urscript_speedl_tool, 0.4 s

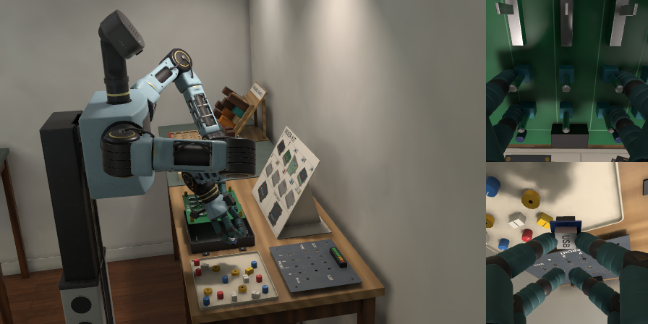R -60 791 1544, 47 88 -10, 21 0 98, 14, tips 18 -16 131, 19 14 131, -19 9 130, -19 -10 129. L -126 818 1862, -1 100 -1, -18 0 98, 82, tips 19 49 131, 19 -50 131, -19 -50 131, -19 49 131. Base. Camera 902, -2 34 94, 100 4 0

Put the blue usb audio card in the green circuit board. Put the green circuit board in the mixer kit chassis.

speedl(in_tool([0.017, 0.048, -0.009, -0.03, 0.00, -0.06]), a=5) # right
rq_move(255) # right
set_thumb([0.000, 0.000, 0.000]) # right
set_index([0.000, 0.000, 0.000]) # right
set_middle([0.000, 0.000, 0.000]) # right
set_ring([0.000, 0.000, 0.000]) # right
speedl(in_tool([0.018, 0.050, -0.001, 0.00, 0.00, -0.06]), a=5) # left
rq_move(100) # left
set_thumb([0.000, 0.000, 0.000]) # left
set_index([0.000, 0.000, 0.000]) # left
set_middle([0.000, 0.000, 0.000]) # left
set_ring([0.000, 0.000, 0.000]) # left
set_base([0.003, -0.030, -0.069])
